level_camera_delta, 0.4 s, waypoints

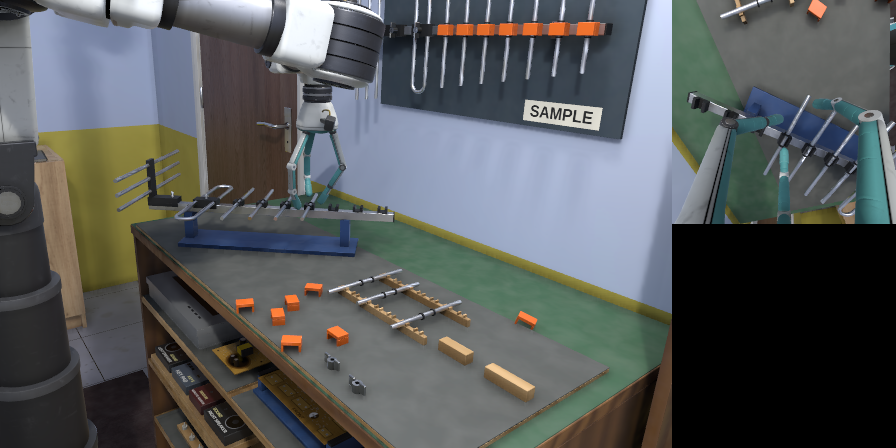R -35 317 1122, 0 100 0, -98 0 19, 67, tips 0 -8 199, 48 28 199, -48 28 199. Base. Camera 453, 1 32 95, 100 -2 0

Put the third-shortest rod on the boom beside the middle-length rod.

R560543366500556500499t500501500i501500500m500500500 B500500500
